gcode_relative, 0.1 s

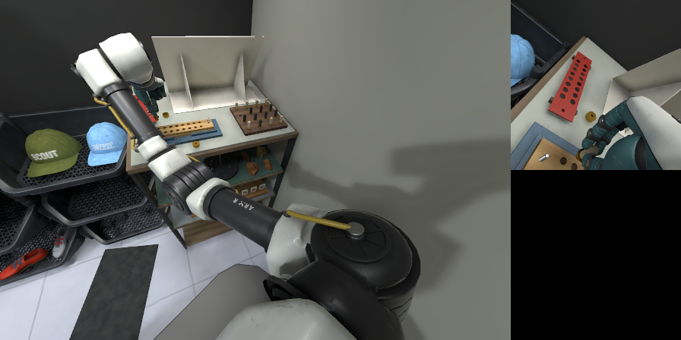R 698 -216 117, 4 -3 -100, 91 -40 5, 3, tips 15 36 124, 24 53 125, 7 55 125, -10 42 58, -21 41 52. Base. Head -46 45. Camera 110 -60 456, 40 -51 -76, -71 -70 9

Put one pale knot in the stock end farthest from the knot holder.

G91 G1 X0.5 Y0.9 Z-8.2 A0.0 B0.0 C0.0 S0.0
